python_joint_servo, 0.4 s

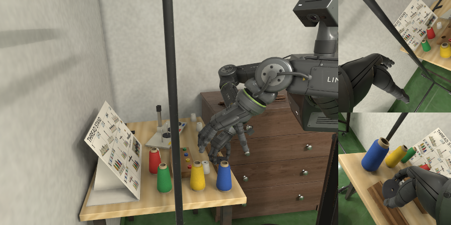R joints 83 19 -112 120 32 -62 82, 389 63 60, 1 0 -100, 78 63 1, 51, tips 13 7 105, 20 70 105, 5 70 105, -8 34 55, -18 33 49. L joints 52 118 -40 126 100 -57 20, 370 422 317, 0 0 -100, -100 0 0, 81, tips 13 10 103, 18 -89 104, 3 -89 105, -11 -90 102, -24 -88 86. Torso joints 680. Base. Camera 358 949 605, 24 -90 -35, -97 -24 -6
right.servo_j([1.440, 0.327, -1.951, 2.092, 0.558, -1.086, 1.425])
right.gripper.move(0.051)
right.move_thumb(0.013, 0.007, 0.105)
right.move_index(0.020, 0.070, 0.105)
right.move_middle(0.005, 0.070, 0.105)
right.move_ring(-0.008, 0.034, 0.055)
right.move_little(-0.018, 0.033, 0.049)
left.servo_j([0.914, 2.051, -0.705, 2.208, 1.751, -0.990, 0.350])
left.gripper.move(0.081)
left.move_thumb(0.013, 0.010, 0.103)
left.move_index(0.018, -0.089, 0.104)
left.move_middle(0.003, -0.089, 0.105)
left.move_ring(-0.011, -0.090, 0.102)
left.move_little(-0.024, -0.088, 0.086)
torso.move(0.680)
base.move(0.000, 0.000, 0.000)

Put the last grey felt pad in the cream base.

right.servo_j([1.597, 0.483, -1.913, 2.080, 0.769, -0.984, 1.278])
right.gripper.move(0.035)
right.move_thumb(0.013, 0.013, 0.105)
right.move_index(0.020, 0.066, 0.105)
right.move_middle(0.005, 0.067, 0.105)
right.move_ring(-0.008, 0.033, 0.051)
right.move_little(-0.017, 0.033, 0.047)
left.servo_j([0.913, 2.050, -0.704, 2.207, 1.751, -0.992, 0.350])
